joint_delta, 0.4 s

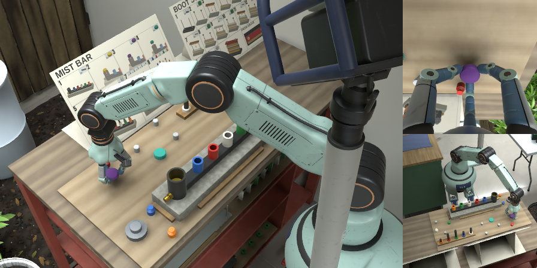R joints -24 50 69 -4 55 -34, 564 254 50, 0 -1 -100, 50 87 0, 34, tips 0 -25 146, 22 12 146, -22 12 146. Torso joints 291. Base. Camera -176 682 1082, 46 -51 -73, -74 -67 0

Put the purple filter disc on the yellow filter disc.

R495352677498473508485t500508497i488494495m512494495 B500500500
